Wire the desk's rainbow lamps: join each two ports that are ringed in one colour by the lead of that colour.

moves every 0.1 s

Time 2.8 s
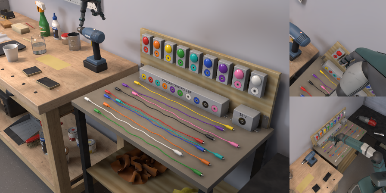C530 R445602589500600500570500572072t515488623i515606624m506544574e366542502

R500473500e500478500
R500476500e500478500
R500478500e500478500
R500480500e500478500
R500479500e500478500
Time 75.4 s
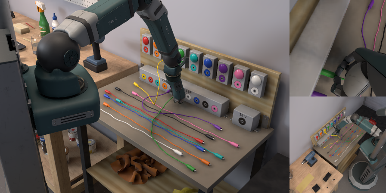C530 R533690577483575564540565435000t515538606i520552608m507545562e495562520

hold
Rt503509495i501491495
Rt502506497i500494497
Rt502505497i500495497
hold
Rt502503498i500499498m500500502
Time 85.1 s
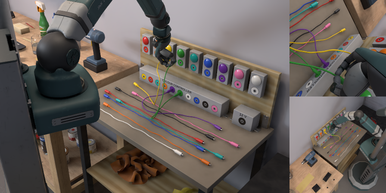C530 R531655582560578483451552570000t517538606i519553608m507545563e480537517

R514517515
R509509510t502509496i502491495
Rt502510495i502490494
Rt502509495i502491494
Rt501506497i501494496
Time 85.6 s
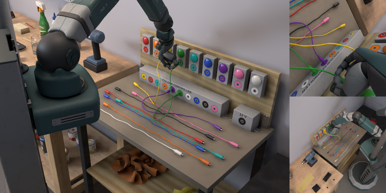C530 R534658586560578484452552570000t517538606i519553609m507545563e483544520

Rt502505498i501495497
Rt501505498
hold
R501501500499500501500
R502502502497501503500
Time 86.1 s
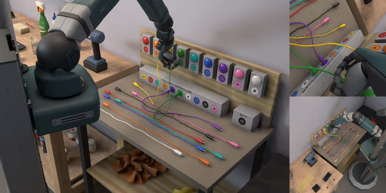C530 R534659586559579483451552570000t517537606i520553609m507545563e483544520

R502502503497502503500
R503500504
R503500503
R503500502
R502499502
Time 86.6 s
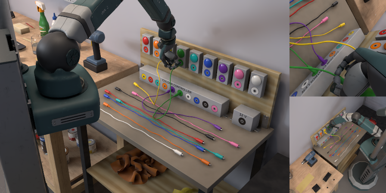C530 R535659587557579480451553570000t517537606i520553609m507545563e484547521

R500497503500500500500
R500495504t501506497i500493496
R500495504t502507496i501492495
R500496503500500500500t502508496i502491494
R501497503t502509496i502490494
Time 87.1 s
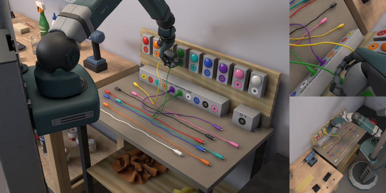C530 R534658588557580480451553569000t518537606i520553609m507545563e483547521

Rt501510495i501490493
Rt502511495i502489493
R501500501
hold
hold
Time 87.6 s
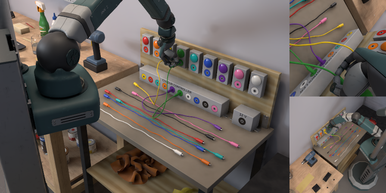C530 R534658588557580480451553569000t517537606i519553609m507545563e483547521

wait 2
R502499502
R503499503
R504498504
R505498505
R505499505
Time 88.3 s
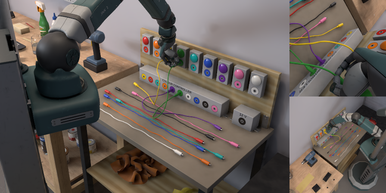C530 R535657589557580479451553569000t518537606i519553609m507545563e483548522

R505499505
R506499506
R507498507
R507499506
R506498506
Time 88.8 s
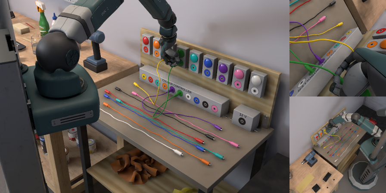C530 R536658590557579479451553569000t518537606i519553609m507545563e484549522

hold
hold
R503499503
R501499500
R499499499
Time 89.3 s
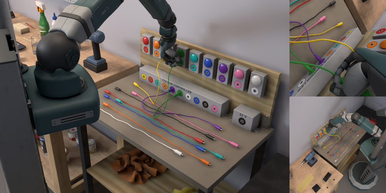C530 R536657589557579480451553569000t518537606i519553609m507545563e484548522

R499499498
hold
R499499499t501509496i502491494
Rt501506497i501493495
Rt501505498i501494496
hold
Rt502503498i501498497m500500502
Rt502498499i500505498m500500504
